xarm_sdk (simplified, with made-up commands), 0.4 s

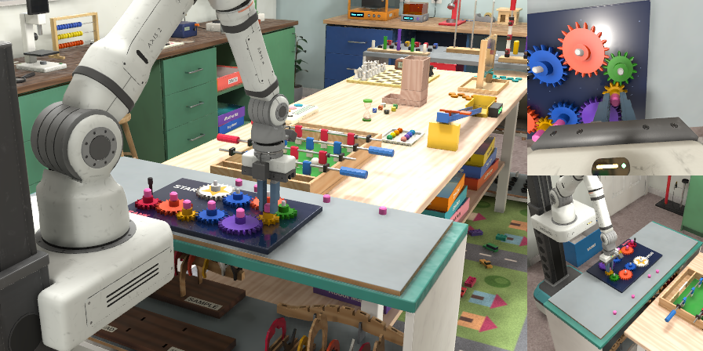R 523 -95 64, 0 0 -100, 0 -100 0, 17. Base. Camera -703 -770 637, 82 46 -34, 49 -87 0
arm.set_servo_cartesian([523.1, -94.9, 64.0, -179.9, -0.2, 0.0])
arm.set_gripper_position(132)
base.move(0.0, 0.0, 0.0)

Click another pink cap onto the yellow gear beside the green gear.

arm.set_servo_cartesian([522.9, -94.8, 65.8, -179.9, -0.3, 0.0])
arm.set_gripper_position(209)
base.move(0.1, 0.0, 0.0)
